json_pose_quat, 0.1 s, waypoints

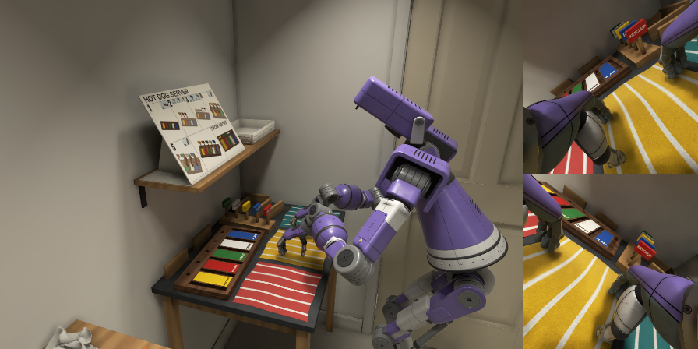R 495 28 29, 0 0 -100, 98 20 0, 60, tips 15 9 124, 21 84 125, 4 85 125, -12 85 122. L 462 195 30, 0 0 -100, -98 -20 0, 60, tips 15 -9 124, 21 -84 125, 4 -85 125, -12 -85 122. Base. Camera -46 1255 792, 49 -80 -34, -86 -52 -2
{"right": {"position": [0.495, 0.028, 0.029], "rotation": [0.002, -0.631, -0.775, 0.000], "gripper": 0.060, "thumb": [0.015, 0.009, 0.124], "index": [0.021, 0.084, 0.125], "middle": [0.004, 0.085, 0.125], "ring": [-0.012, 0.085, 0.122]}, "left": {"position": [0.462, 0.195, 0.030], "rotation": [0.001, 0.775, -0.631, -0.002], "gripper": 0.060, "thumb": [0.015, -0.009, 0.124], "index": [0.021, -0.084, 0.125], "middle": [0.004, -0.085, 0.125], "ring": [-0.012, -0.085, 0.122]}, "base": [0.000, 0.000, 0.000]}

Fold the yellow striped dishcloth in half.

{"right": {"position": [0.495, 0.028, 0.028], "index": [0.021, 0.084, 0.126], "middle": [0.004, 0.084, 0.125]}, "left": {"position": [0.462, 0.195, 0.028], "rotation": [0.000, 0.773, -0.635, -0.001], "index": [0.021, -0.083, 0.126], "middle": [0.004, -0.084, 0.125]}}
